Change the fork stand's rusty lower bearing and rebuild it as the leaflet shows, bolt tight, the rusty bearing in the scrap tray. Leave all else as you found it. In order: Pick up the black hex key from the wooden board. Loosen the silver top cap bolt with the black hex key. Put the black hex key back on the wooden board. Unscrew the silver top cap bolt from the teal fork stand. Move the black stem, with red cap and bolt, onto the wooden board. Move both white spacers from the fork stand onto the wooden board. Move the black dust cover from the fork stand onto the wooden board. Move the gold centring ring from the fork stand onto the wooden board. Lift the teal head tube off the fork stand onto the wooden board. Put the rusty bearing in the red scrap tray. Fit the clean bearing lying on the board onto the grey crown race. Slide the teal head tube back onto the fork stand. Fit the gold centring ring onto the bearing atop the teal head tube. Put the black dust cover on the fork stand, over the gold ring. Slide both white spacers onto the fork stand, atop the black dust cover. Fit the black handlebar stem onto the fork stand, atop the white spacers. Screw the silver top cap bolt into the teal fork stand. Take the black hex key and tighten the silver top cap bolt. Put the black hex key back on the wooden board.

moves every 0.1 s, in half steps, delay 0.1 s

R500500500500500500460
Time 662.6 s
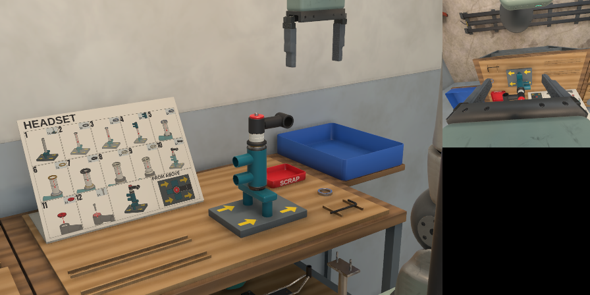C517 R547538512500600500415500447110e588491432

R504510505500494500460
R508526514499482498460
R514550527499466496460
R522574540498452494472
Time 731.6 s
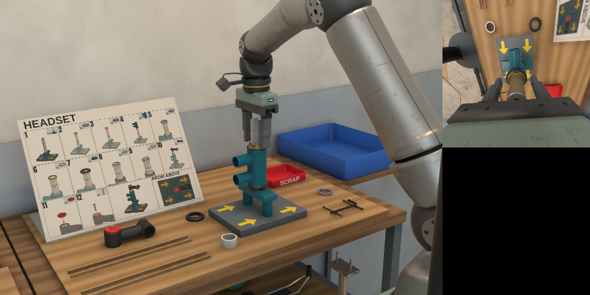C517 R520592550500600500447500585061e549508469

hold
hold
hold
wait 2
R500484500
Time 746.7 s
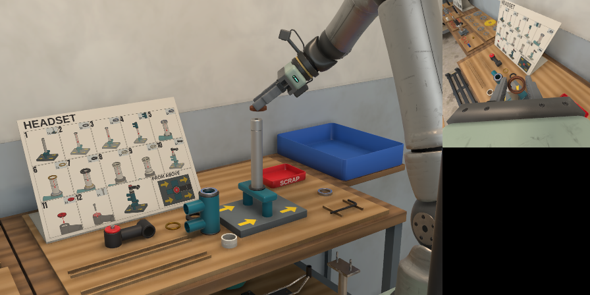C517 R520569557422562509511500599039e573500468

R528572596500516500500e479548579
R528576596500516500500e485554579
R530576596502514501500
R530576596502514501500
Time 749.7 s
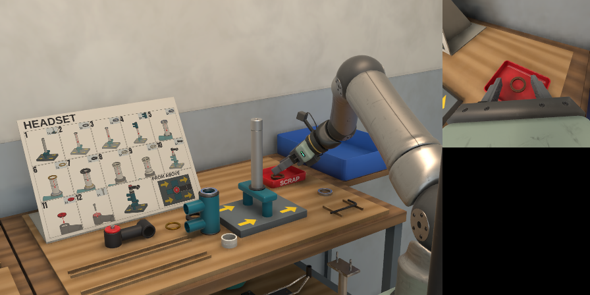C517 R539629612428562532540499592062e572548517

R584480417500466500500
R591502411498468501500e541480492
R587516412498470501500
R578520423498474501500
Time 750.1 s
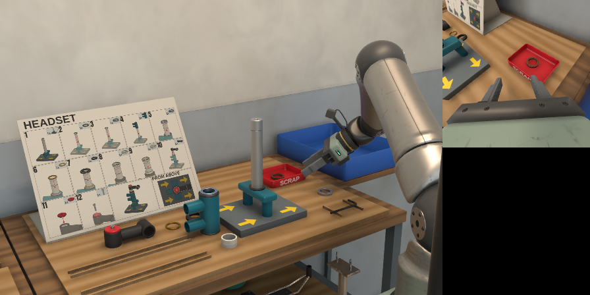C517 R558627594423562514518499598062e581541514

R550526450498482501500
R521532477500488500500
R504522493
R502508499
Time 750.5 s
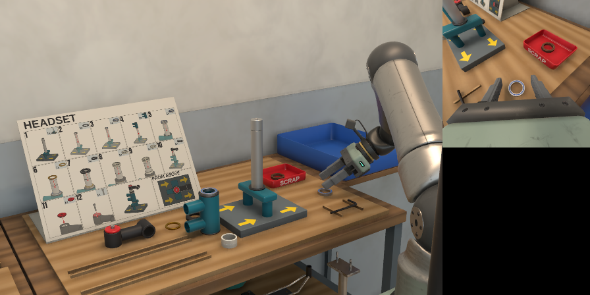C517 R566632585421561505506499600062e586541514

hold
hold
R499512498
R499522498
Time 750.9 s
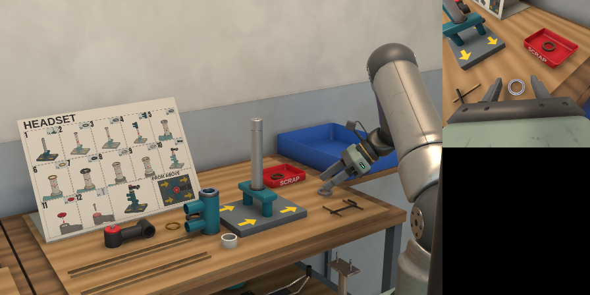C517 R567633585421562505505499600062e587542515

R500522500
R501514502
R500508500
hold
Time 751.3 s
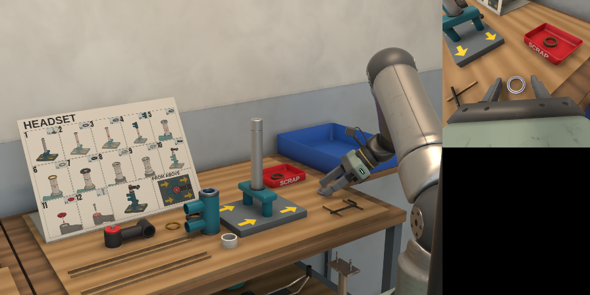C517 R567637585421562505505499600062e587545516

hold
hold
R500500500500500500467
hold
hold
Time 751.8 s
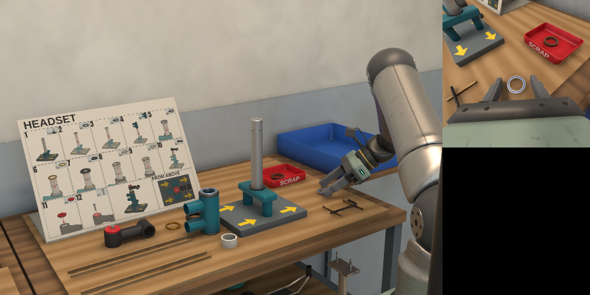C517 R567637585421562505505499600044e587545516

hold
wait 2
R499480498
R494454495
R484428488
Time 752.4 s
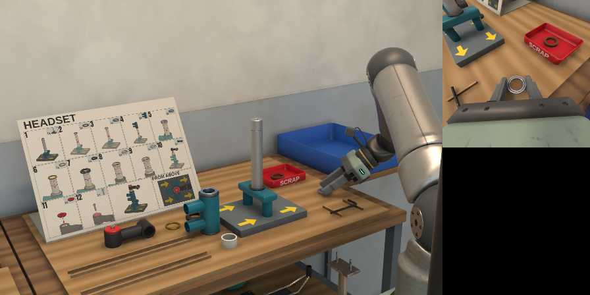C517 R566636585421562505506499600039e587544516

R469412480
R456406469e467428451
R445406462
R438410458
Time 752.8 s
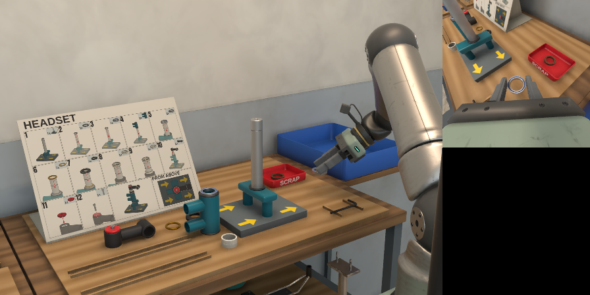C517 R560617581421562505506499600039e582530507

R437412454
R435414454
R435414454
R433414455
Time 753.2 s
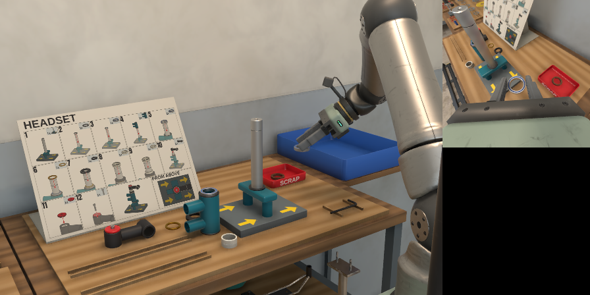C517 R546598571421562505506499600039e576515492

R435416454
R435414454
R435414454
R432420453
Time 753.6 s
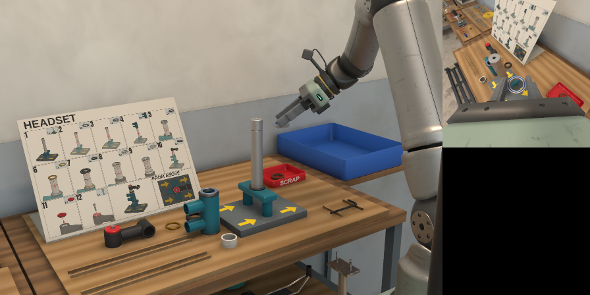C517 R532579561421562505506499600039e574504476

R435432454
R455476467
R476522482
R490538495
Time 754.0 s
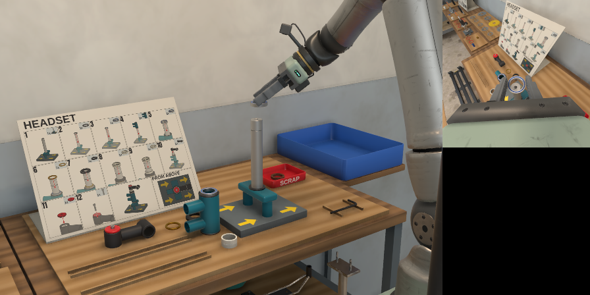C517 R519566551422562505506499600039e574498464

R498530499
R500516500
hold
hold
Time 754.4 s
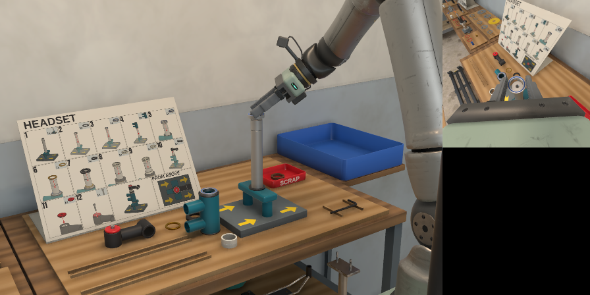C517 R517572551421561505506500600039e573499466

hold
R501506502
R501514502
R501518502
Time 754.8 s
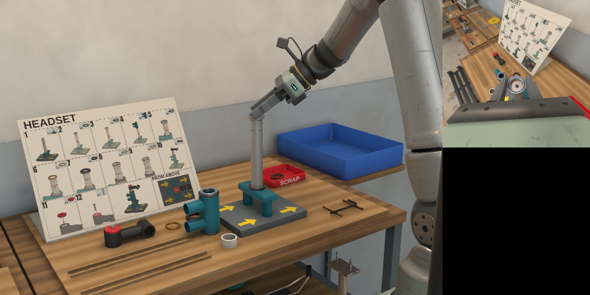C517 R517573551421561505506499600039e573499466

R501518502
R500518500
R500522500
R500534500
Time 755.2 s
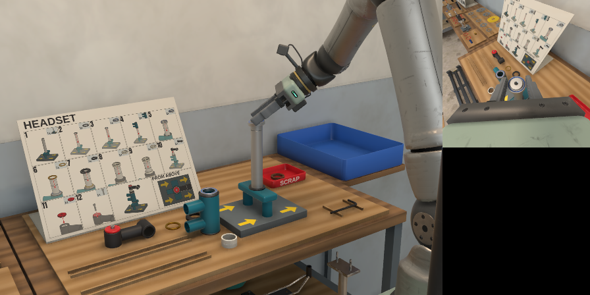C517 R518577551421561505506499600039e572500468

R500548500
R500560500
R500566500
R500566500e482520530
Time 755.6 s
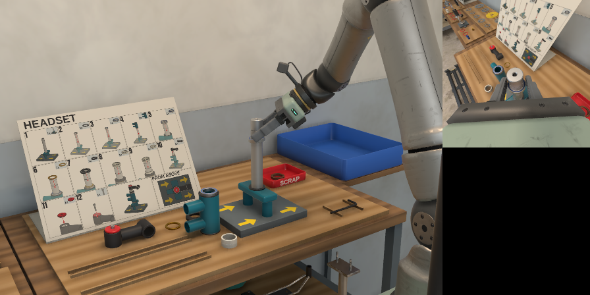C517 R518589551421561505505499600039e571502472

R500564500
R498566501
R500564500
R500560500
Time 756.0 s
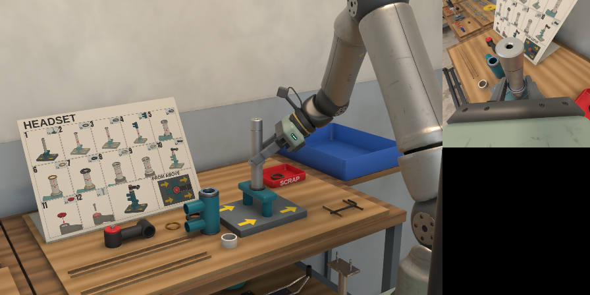C517 R518603551421561505505499600039e567507479

R500552500
R500538500
R500526500
R500518500
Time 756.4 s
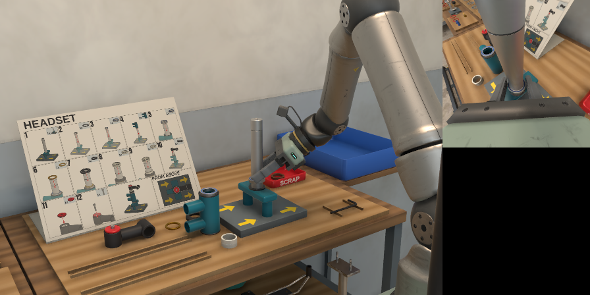C517 R518613551421561505506499600039e566512485

R500518500
hold
hold
R500500500
